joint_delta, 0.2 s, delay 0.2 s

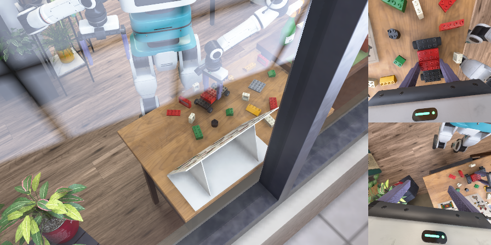R joints 98 51 -66 113 -72 115 -112, 377 -228 372, 0 0 -100, 0 100 0, 128. L joints 85 44 -115 119 -109 67 28, 353 178 50, 0 0 -100, -78 -62 0, 63. Torso joints 396. Base. Camera 1348 -73 1215, -59 6 -81, 17 98 -5

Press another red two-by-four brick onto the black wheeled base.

R500499500499500500500500 L494498498499494497504490 B500500500
